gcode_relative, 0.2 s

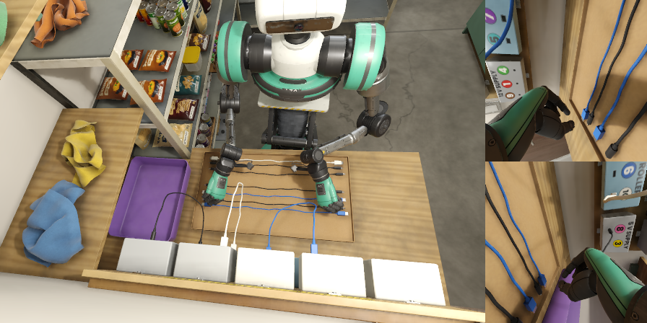R 474 -268 80, 25 -63 -74, 96 28 9, 0, tips 15 36 123, 16 57 125, 7 44 74, -10 40 65, -21 39 59. L 417 214 70, 6 71 -71, -100 7 -1, 4, tips 15 -33 125, 16 -60 126, 6 -43 74, -10 -40 66, -21 -39 59. Base. Camera 699 50 1034, -38 -21 -90, -20 97 -14

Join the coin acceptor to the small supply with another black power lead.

T1 G91 G1 X-9.2 Y-12.4 Z-19.6 A-2.1 B2.5 C-6.4 S4.7
T2 G91 G1 X-6.3 Y3.2 Z-13.6 A-0.3 B0.0 C5.9 S3.6
